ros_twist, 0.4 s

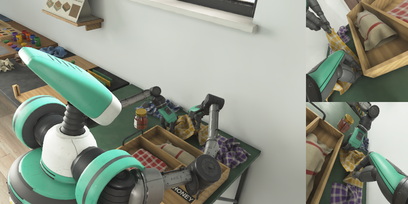R 672 -65 125, 18 -5 -98, 24 97 0, 0, tips 15 40 125, 16 53 126, 7 45 63, -10 43 56, -22 42 51. L 647 85 14, 0 0 -100, -11 99 0, 0, tips 16 -39 123, 17 -54 124, 7 -45 63, -10 -42 56, -22 -42 51. Base. Camera -243 -641 888, 62 59 -52, 70 -71 5

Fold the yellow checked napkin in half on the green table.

right_twist: {linear: {x: 0.000, y: 0.000, z: 0.000}, angular: {x: 0.00, y: 0.00, z: 0.00}}
right_gripper: {position: 0.000}
right_thumb: {thumb_x: 0.000, thumb_y: 0.000, thumb_z: 0.000}
right_index: {index_x: 0.000, index_y: 0.000, index_z: 0.000}
right_middle: {middle_x: 0.000, middle_y: 0.000, middle_z: 0.000}
right_ring: {ring_x: 0.000, ring_y: 0.000, ring_z: 0.000}
right_little: {little_x: 0.000, little_y: 0.000, little_z: 0.000}
left_twist: {linear: {x: 0.005, y: 0.001, z: 0.023}, angular: {x: 0.00, y: 0.00, z: 0.00}}
left_gripper: {position: 0.000}
left_thumb: {thumb_x: 0.000, thumb_y: 0.000, thumb_z: 0.000}
left_index: {index_x: 0.000, index_y: 0.000, index_z: 0.000}
left_middle: {middle_x: 0.000, middle_y: 0.000, middle_z: 0.000}
left_ring: {ring_x: 0.000, ring_y: 0.000, ring_z: 0.000}
left_little: {little_x: 0.000, little_y: 0.000, little_z: 0.000}
cmd_vel: {linear: {x: 0.000, y: 0.000}, angular: {z: 0.000}}
